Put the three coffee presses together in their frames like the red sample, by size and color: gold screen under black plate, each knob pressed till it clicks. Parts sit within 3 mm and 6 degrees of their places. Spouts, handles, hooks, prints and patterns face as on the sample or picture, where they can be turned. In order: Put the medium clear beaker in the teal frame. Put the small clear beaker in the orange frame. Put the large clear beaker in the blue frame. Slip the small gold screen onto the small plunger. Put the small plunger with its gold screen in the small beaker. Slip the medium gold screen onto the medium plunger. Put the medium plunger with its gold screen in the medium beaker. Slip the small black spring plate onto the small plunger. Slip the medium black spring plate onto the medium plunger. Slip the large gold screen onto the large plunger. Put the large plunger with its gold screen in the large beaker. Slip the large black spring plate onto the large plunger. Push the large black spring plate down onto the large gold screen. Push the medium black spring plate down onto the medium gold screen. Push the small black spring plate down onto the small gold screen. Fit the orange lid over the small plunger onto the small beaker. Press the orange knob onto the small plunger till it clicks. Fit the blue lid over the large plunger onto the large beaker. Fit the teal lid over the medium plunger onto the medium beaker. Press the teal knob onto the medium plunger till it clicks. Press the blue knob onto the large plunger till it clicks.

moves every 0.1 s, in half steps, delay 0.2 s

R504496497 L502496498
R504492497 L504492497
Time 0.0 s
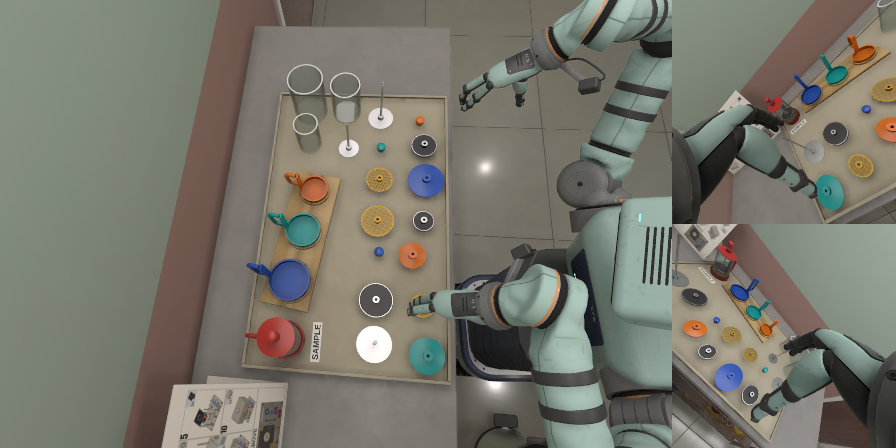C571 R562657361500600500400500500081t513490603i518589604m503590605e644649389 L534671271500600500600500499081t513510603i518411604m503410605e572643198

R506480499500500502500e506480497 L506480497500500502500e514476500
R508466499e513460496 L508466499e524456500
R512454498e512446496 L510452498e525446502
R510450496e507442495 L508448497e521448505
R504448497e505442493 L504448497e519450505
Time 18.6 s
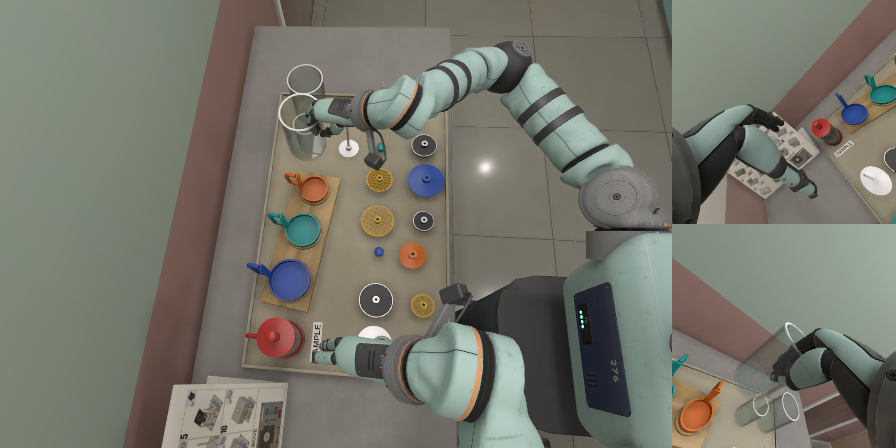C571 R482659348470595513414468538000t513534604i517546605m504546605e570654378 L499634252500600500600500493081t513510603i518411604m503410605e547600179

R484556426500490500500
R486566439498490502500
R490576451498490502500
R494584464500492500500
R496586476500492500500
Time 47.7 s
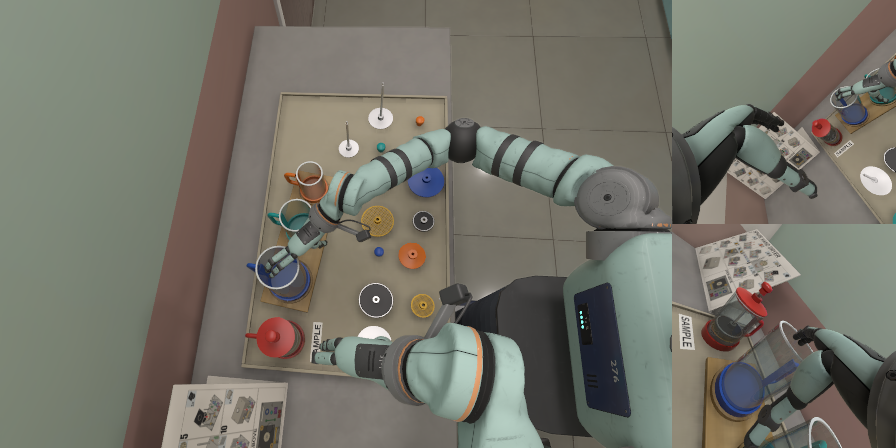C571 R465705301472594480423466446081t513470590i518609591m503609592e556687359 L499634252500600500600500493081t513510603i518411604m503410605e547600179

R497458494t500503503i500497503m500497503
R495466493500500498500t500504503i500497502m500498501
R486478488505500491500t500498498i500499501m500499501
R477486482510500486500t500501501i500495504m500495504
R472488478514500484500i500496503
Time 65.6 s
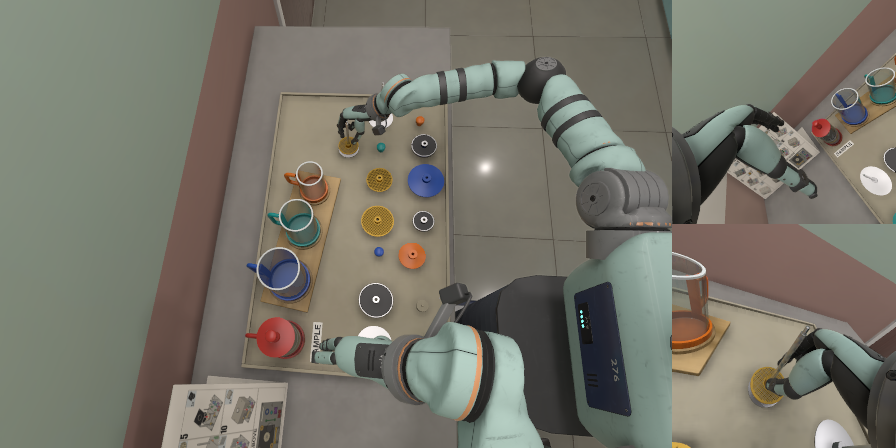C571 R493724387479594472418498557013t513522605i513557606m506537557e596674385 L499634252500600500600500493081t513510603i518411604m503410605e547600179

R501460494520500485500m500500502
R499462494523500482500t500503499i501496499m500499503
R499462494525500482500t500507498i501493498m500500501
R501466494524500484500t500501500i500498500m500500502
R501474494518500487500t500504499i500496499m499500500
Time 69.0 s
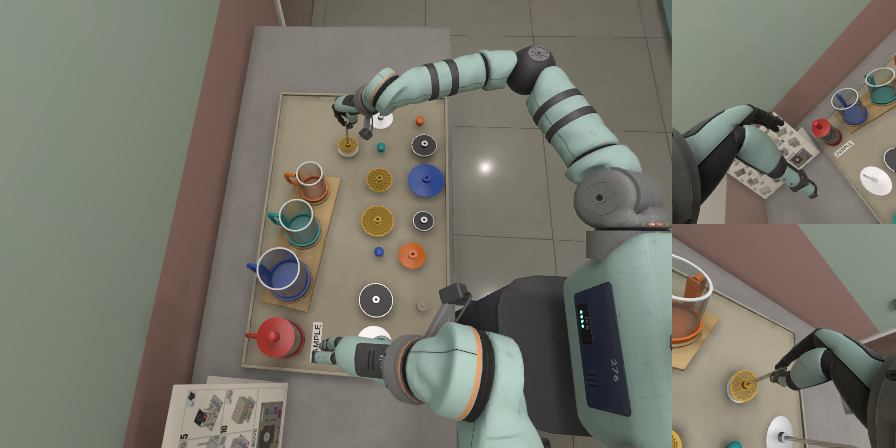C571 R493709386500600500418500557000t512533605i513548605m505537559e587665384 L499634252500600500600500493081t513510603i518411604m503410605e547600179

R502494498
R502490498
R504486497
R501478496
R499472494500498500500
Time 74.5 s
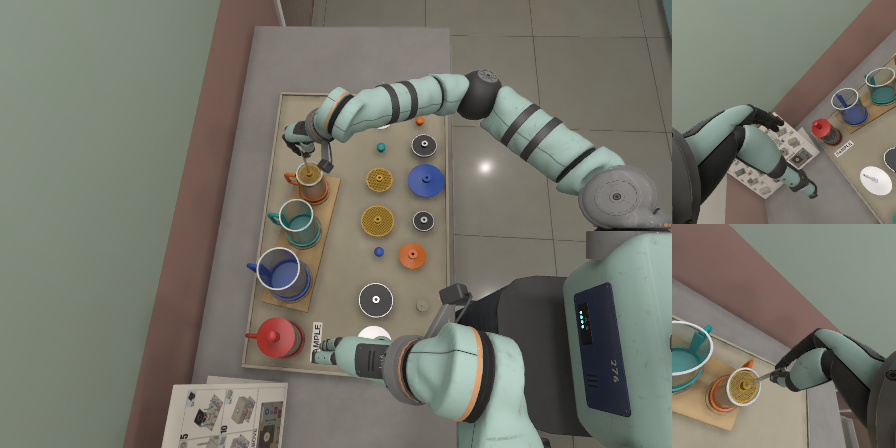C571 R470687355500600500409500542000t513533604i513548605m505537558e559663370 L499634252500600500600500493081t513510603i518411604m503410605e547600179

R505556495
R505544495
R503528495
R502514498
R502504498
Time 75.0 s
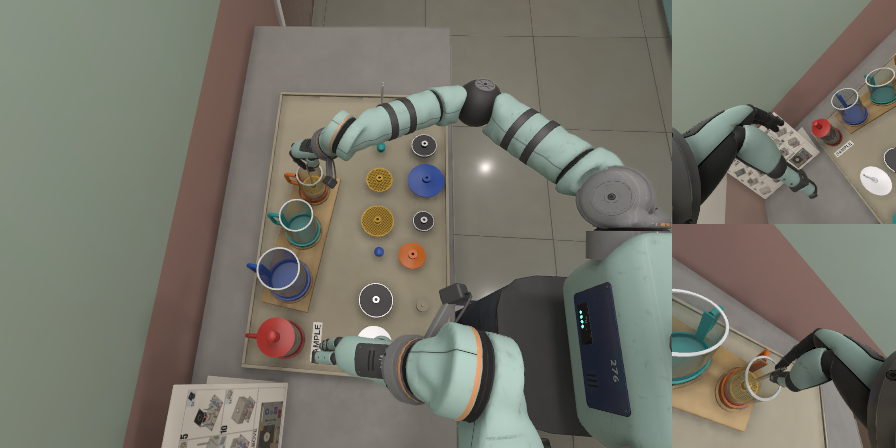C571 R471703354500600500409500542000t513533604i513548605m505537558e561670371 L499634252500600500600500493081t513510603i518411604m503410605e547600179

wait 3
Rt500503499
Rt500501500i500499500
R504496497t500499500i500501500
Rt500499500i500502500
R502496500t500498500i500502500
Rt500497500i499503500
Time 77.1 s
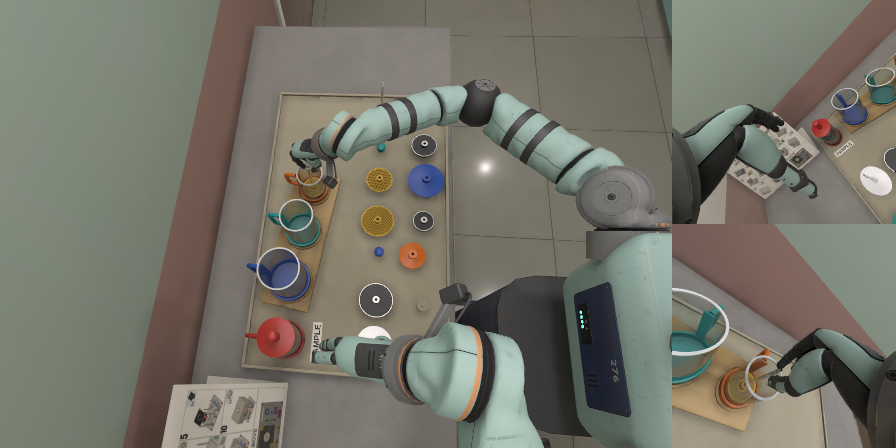C571 R471701354500600500409500542006t512526604i513553605m506537562e561670371 L499634252500600500600500493081t513510603i518411604m503410605e547600179

R567498511487494504500t500497500i500502500
R586518516481492507500
R596534519477490510500t500497500i500503500
R596546519473488508500t500498500
R592554515473488507500t500498500i500503500
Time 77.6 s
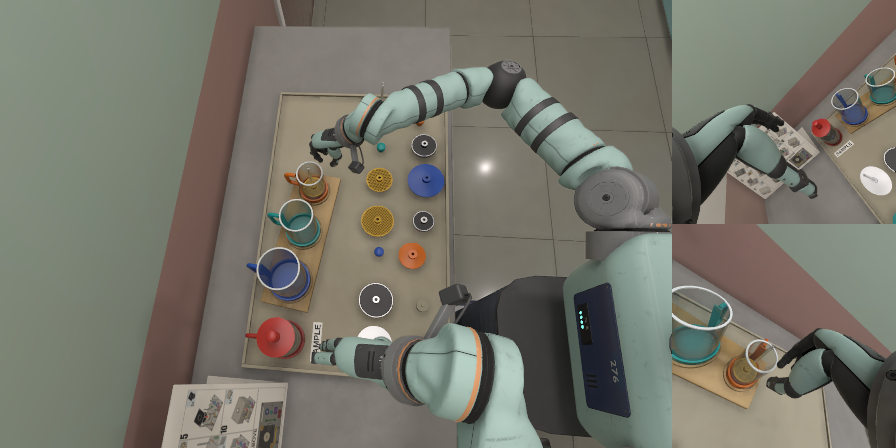C571 R484699356496599490407500537009t513524604i513554605m506537562e577667380 L499634252500600500600500493081t513510603i518411604m503410605e547600179

R583564513475490506500e598492518
R575570512477490506500t500498500i500502500e579498509
R559574511481492505500e555514503
R540570508487494504500
R523552504492496501500
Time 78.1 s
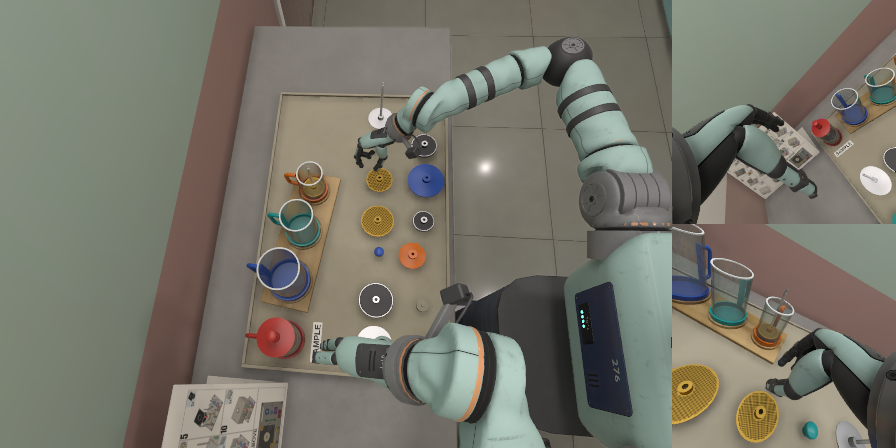C571 R508716360490593466404500527013t513521604i513558605m506537562e606664388 L499634252500600500600500493081t513510603i518411604m503410605e547600179

R512532498
R506514497
hold
R502496498
hold
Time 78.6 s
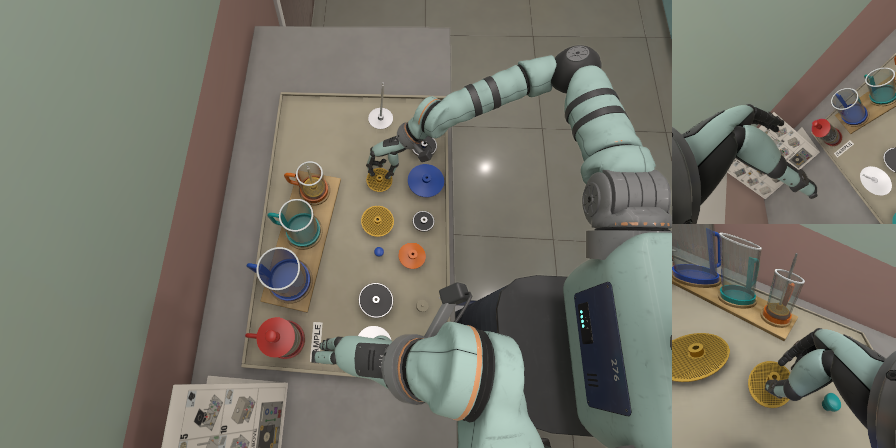C571 R513729361490591459403500524015t513520604i513558605m506537562e611670387 L499634252500600500600500493081t513510603i518411604m503410605e547600179

R502498498t500501500i499499500
R502506498t500505499i500497499
R502512500500502500500t500501500i500499500
R502514500t500504500i500497500
R502514498t500500501i500500501
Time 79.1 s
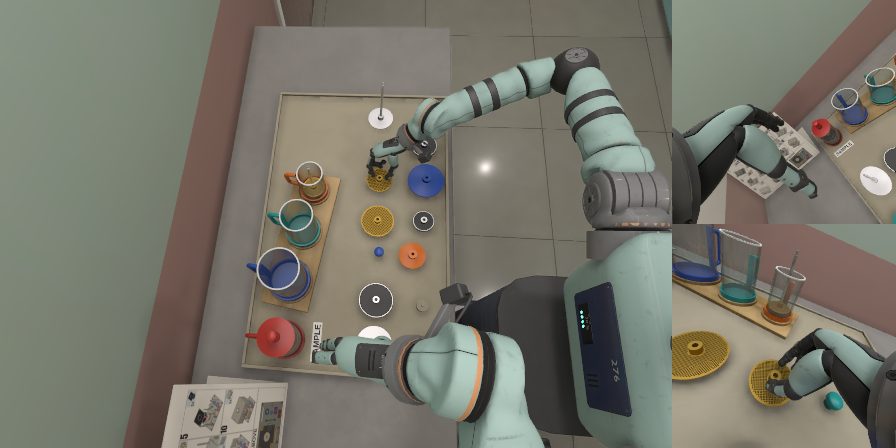C571 R513730361490591459403500524012t513522604i513557605m506537562e611671387 L499634252500600500600500493081t513510603i518411604m503410605e547600179

R502508498t500504500i500496500
Rt500504500i500496500
Rt500505500i500495500
Rt500503500
Rt500504499i501496499
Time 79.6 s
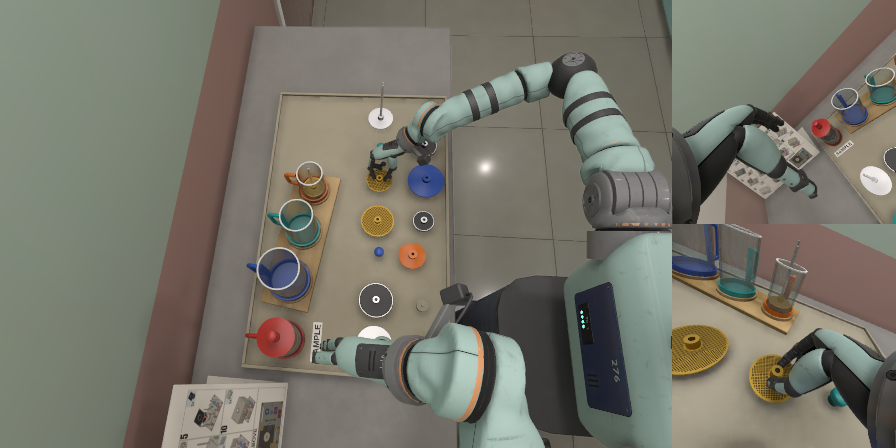C571 R513733361490591459403500525007t513525605i513553605m506537562e611673387 L499634252500600500600500493081t513510603i518411604m503410605e547600179

R502498498t500508497i501492497m500500497
R502490498t501511496i502489496
R502478498t500508497i501492497
R502464498t500505499i501496499m500500497
R502450502t500504499i500497499
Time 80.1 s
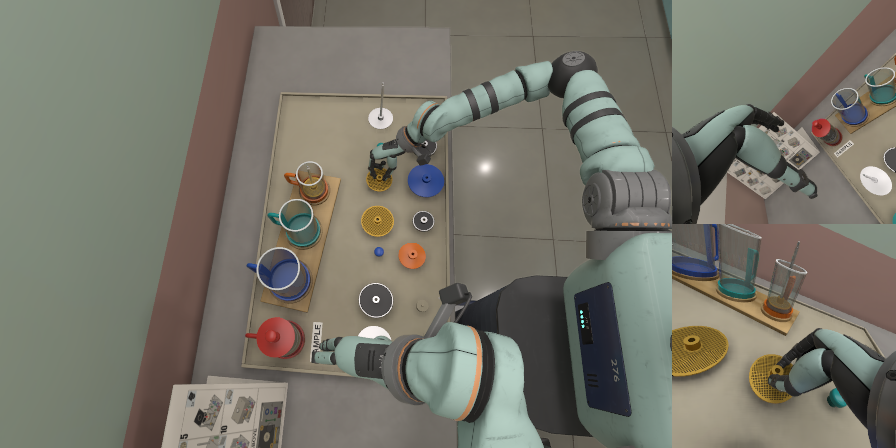C571 R513732361490591459403500525003t513528604i513551605m506537560e611673387 L499634252500600500600500493081t513510603i518411604m503410605e547600179

R504432512m500500497
R504418524
R504416538m500500498e510442500 Le498500502
R505418552t501505499i501495499e514460498
R506426564t500507498i501494498m500500498e512478498
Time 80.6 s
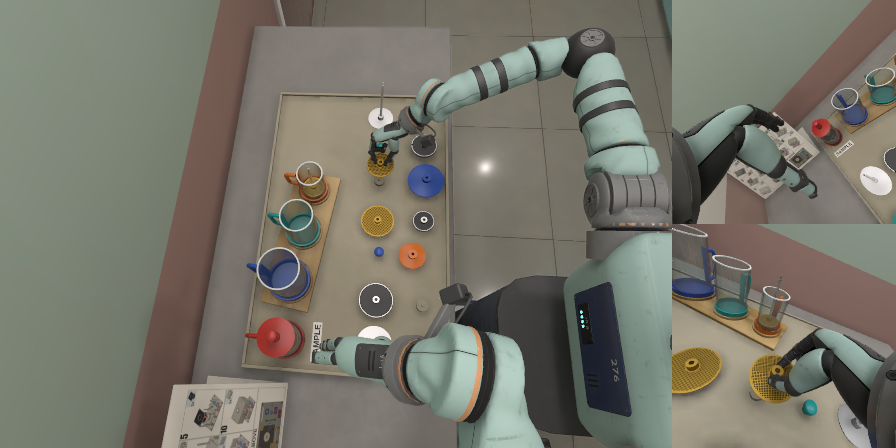C571 R514715366489591459403500525004t513528604i513551605m506537557e612659388 L499634252500600500600500493081t513510603i518411604m503410605e547600179

R506434572t500508498i501492498e512500500
R507442578t500509497i501491497m500501498e502508500
R507450582t501510497i501491497
R506460586i501490497
R504464588m500500499
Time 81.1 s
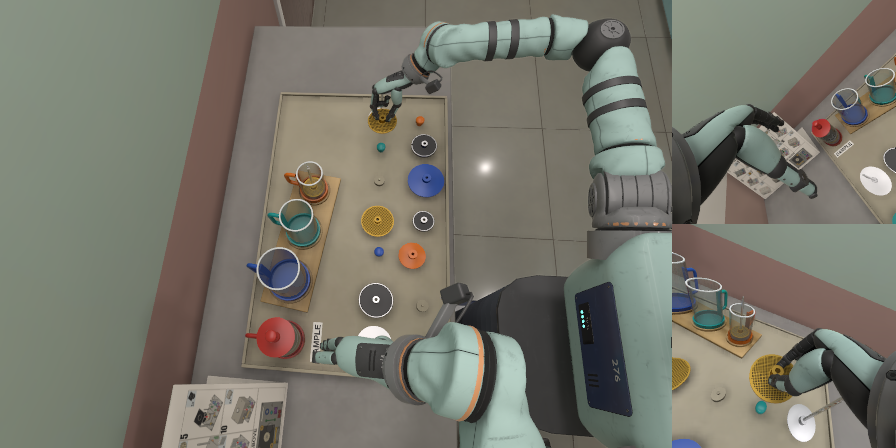C571 R515698386490591459403500525004t513528604i513551605m506537554e615654388 L499635252500600500600500493081t513510603i518411604m503410605e547600179

R507482580
R507496568
R505508544
R503514520
R503510506t501508497i501492497
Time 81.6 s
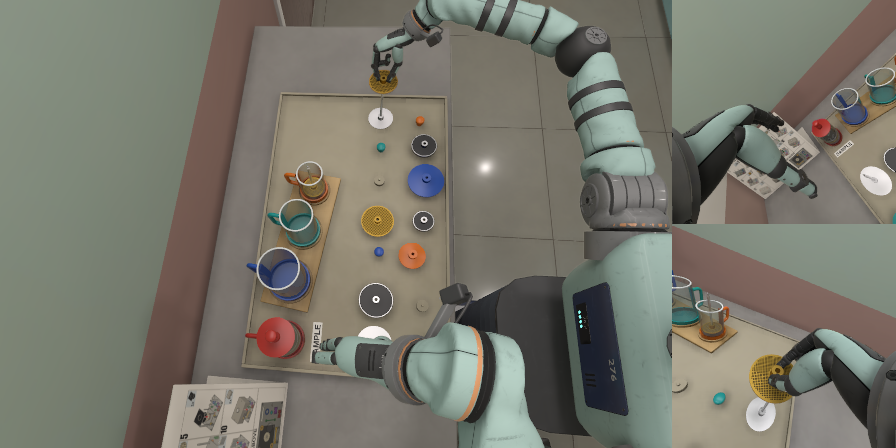C571 R516693408489590458403500525004t513528604i513551605m506538553e609658388 L499634252500600500600500493081t513510603i518411604m503410605e547601179

Rt501505499i501496499
Rt501504499i501497499m500500501
Rm500500502
Ri500496499
R502502498502500502500
R504508497
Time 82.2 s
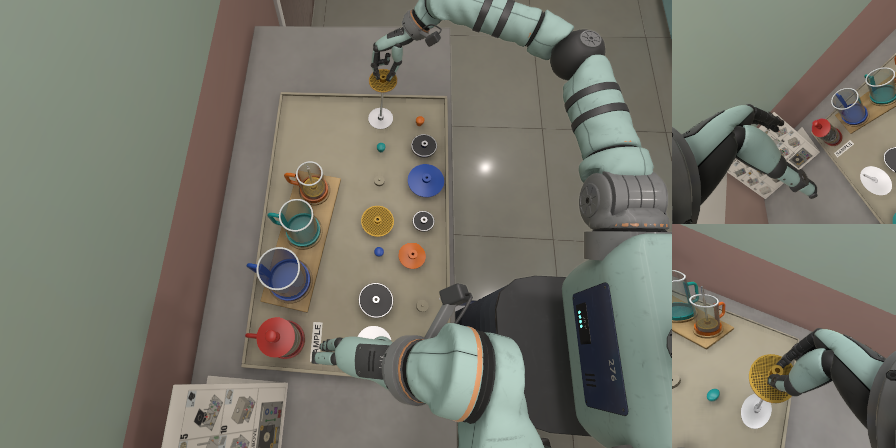C571 R516695410490591459403500525004t513528604i513552605m506538554e607660388 L499634252500600500600500493081t513510603i518411604m503410605e547601179

R504510497
R504512497
R504512497
R504514497
R502526498
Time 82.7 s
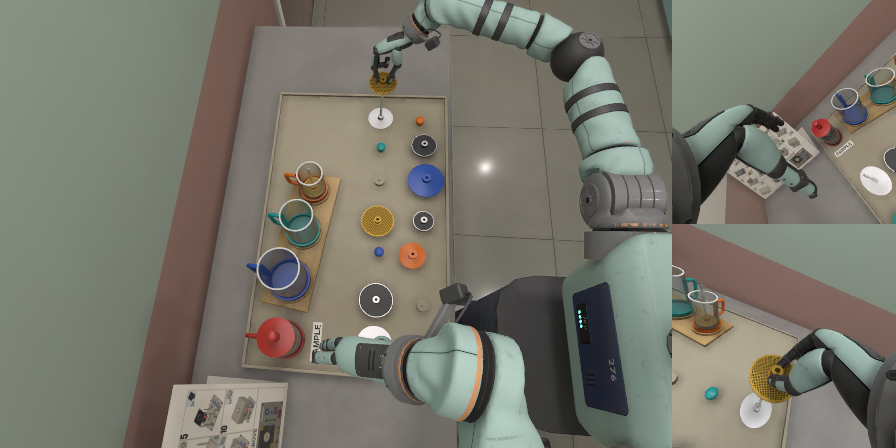C571 R516698410489591460403499525004t514528604i513552605m506538555e608662388 L499634252500600500600500493081t513510603i518411604m503410605e547601179

R502540498
R504558497
R504570497
R502574498
R502574498502500500500
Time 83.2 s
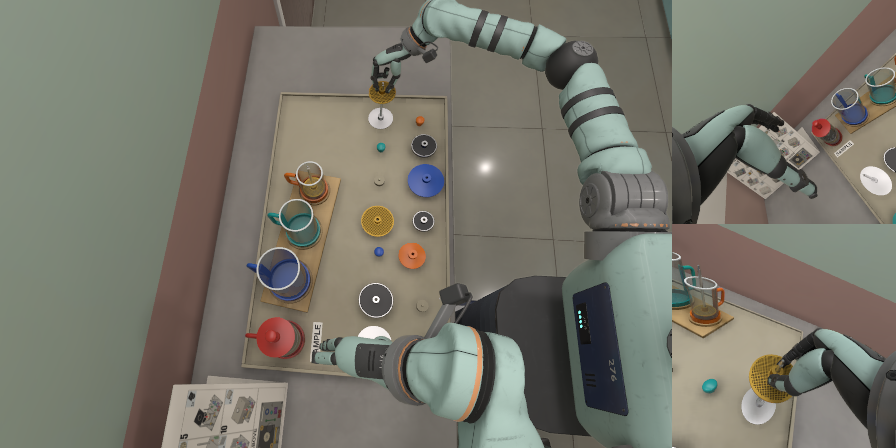C571 R516709410489591460403500525004t514528604i513552605m506538555e608668388 L499634252500600500600500493081t513510603i518411604m503410605e547601179

R501566496
R503554495
R504534497
R502518500
R502506498
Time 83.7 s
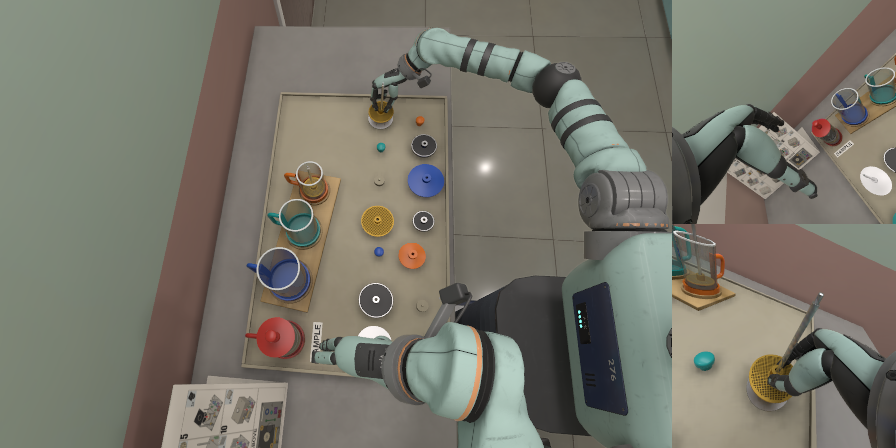C571 R516729410489591460403500525004t514528604i513552605m506538555e606680385 L499634252500600500600500493081t513510603i518411604m503410605e547601179

hold
R504496497
hold
Rt500503499i501496499m500500501
Rt500501500i500499500
R502494498t500499500i500501500m500500499
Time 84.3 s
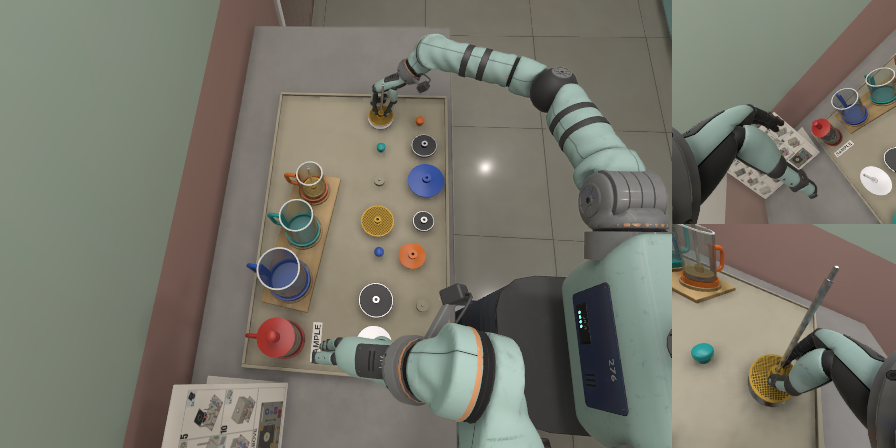C571 R516732410489591460403499525004t514528604i513552605m506538555e605682385 L499634252500600500600500493081t513510603i518411604m503410605e547601179

Rt500499500i500502500m500500499
Rt500498500i500502500
Rt500497500i500503500
Rt500496500i500503500m500500501
Rm500499503
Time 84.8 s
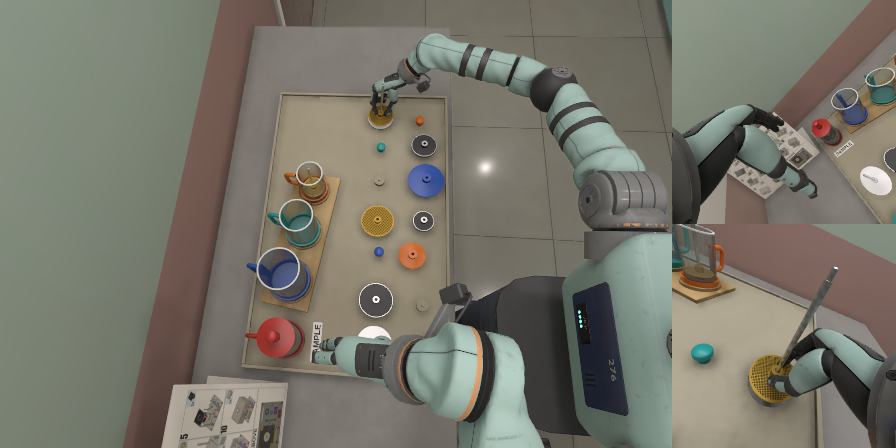C571 R516731410489591460403500525007t513526604i513554605m506538554e605682385 L499634252500600500600500493081t513510603i518411604m503410605e547601179

Rm499500505
Rm499500505
Rt500499500m500500505
Rm500499503
R502492498m500500502
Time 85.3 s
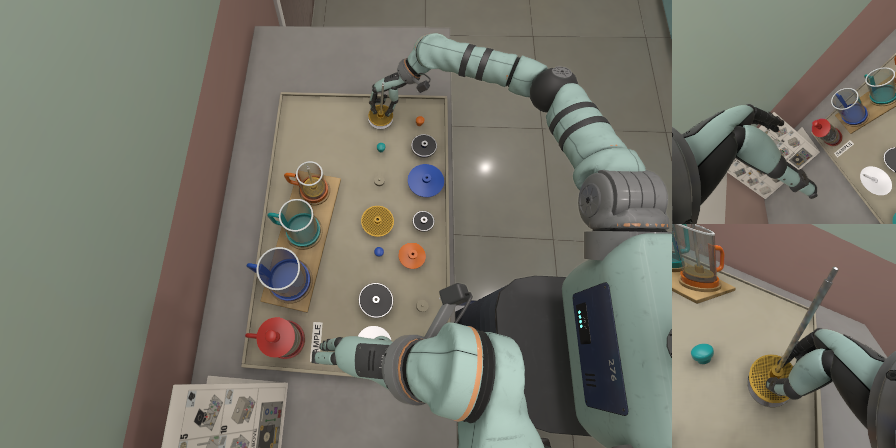C571 R516731410489591460403500525012t513523604i513557605m505537559e605682385 L499634252500600500600500493081t513510603i518411604m503410605e547601179

R502484498502498500500
R502470498502494500500m500500501
R502448498504490499500
R502430498508488499500
R501428496510486498500
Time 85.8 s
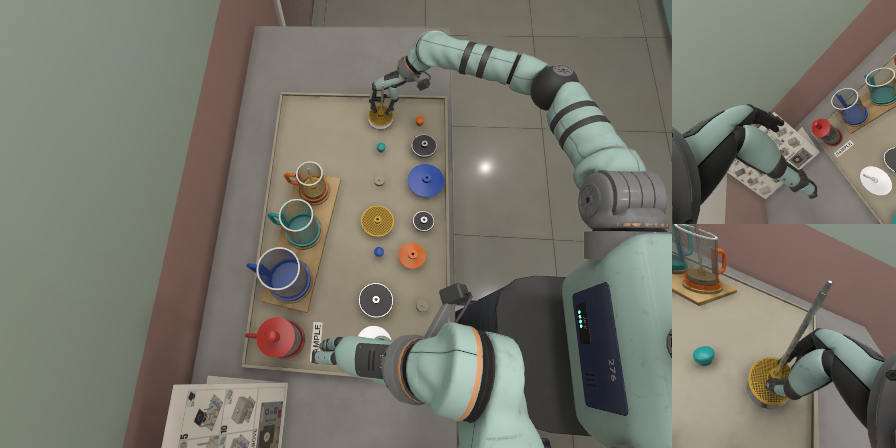C571 R516728410490591461403500523012t513522604i513557605m505537562e605681385 L499634252500600500600500493081t513510603i518411604m503410605e547601179

R503436495510488498500
R503448495520492497500t500504499i500495499m500500499e503454508
R501458494530494497500t500502500i500498500m500501500
R501462492534494496500t500502500i500497500m500501500
R503462491534494496500t500505499i501495499m500500498
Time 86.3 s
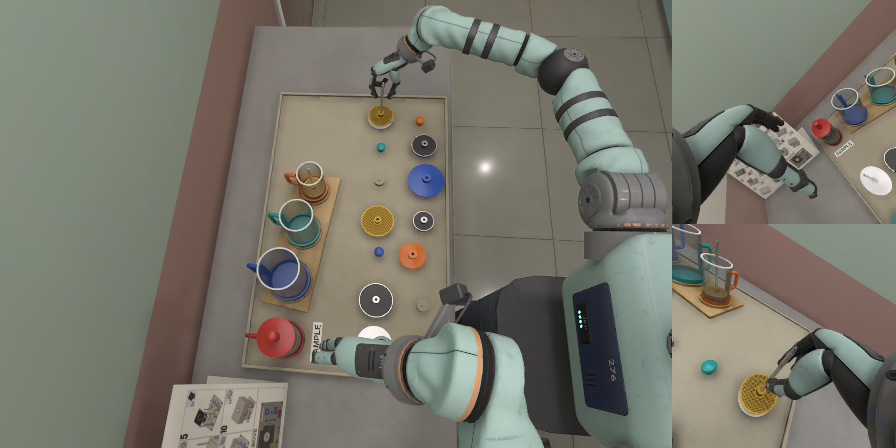C571 R516712410496596471401500512011t513522604i513556605m505536562e606669387 L499634252500600500600500493081t513510603i518411604m503410605e547601179

R503468491528496497500t500499500i500499500m500499500
R501476494520496499500t500503499i500496499
R501486496510498500500t499498501i499503501m500500501
hold
R504496497
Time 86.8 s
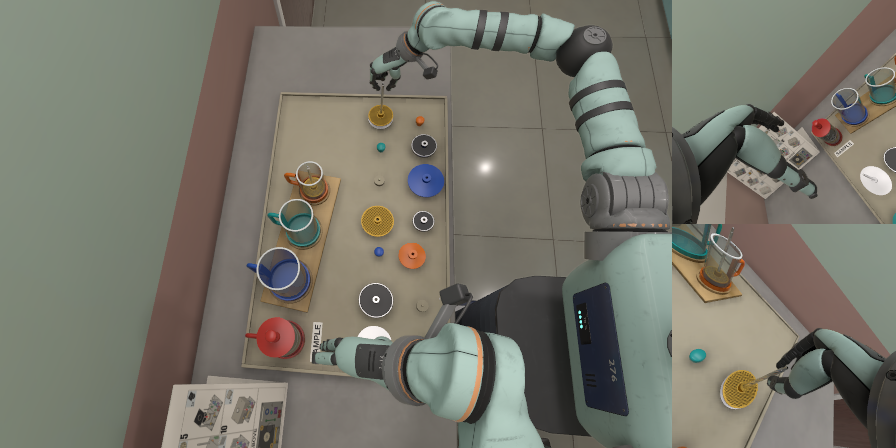C571 R516704409500600499400500507006t513525604i513552605m505536562e609657388 L499634252500600500600500493081t513510603i518411604m503410605e547600179

hold
Rt500501500i500499500
hold
R504496497500500498500t500503500i500496500
Rt500505500i500494500
R502496500t500505500i501494500
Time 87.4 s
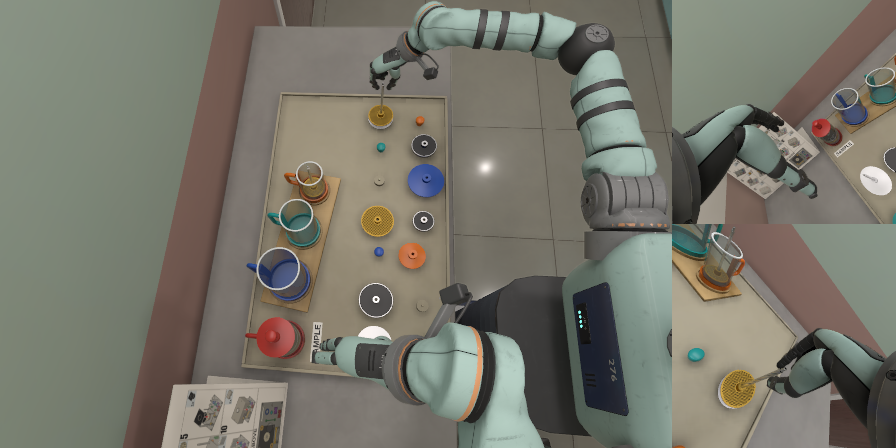C571 R516704409500600500400500507007t513525604i513553606m505537562e610657388 L499634252500600500600500493081t513510603i518411604m503410605e547600179

Rt500505500i501493500
Rt500505500i501494499
Rt500505500i501494499
Rt500502500
Rt501504498i501494498m500500499
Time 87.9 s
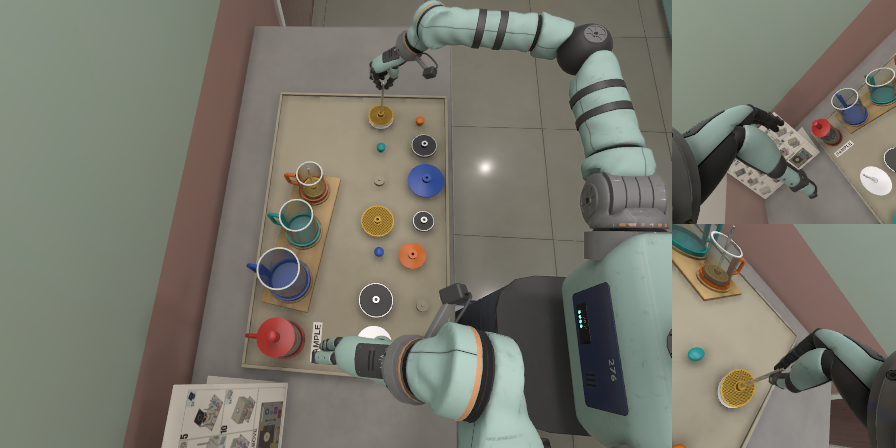C571 R516704409501600500400501507000t513530605i514546606m505537562e609657388 L499634252500600500600500493081t513510603i518411604m503410605e547600179

Rm500500497
hold
Rm500500497
hold
hold
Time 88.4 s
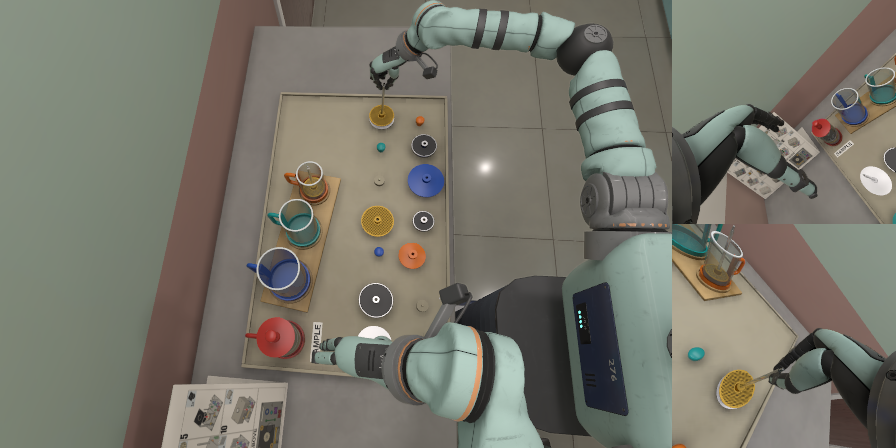C571 R516704409501600500400501507000t513530604i514544606m505537559e609657388 L499634252500600500600500493081t513510603i518411604m503410605e547600179

R503494495
R503492495
R504488497
R504486497
R502480498
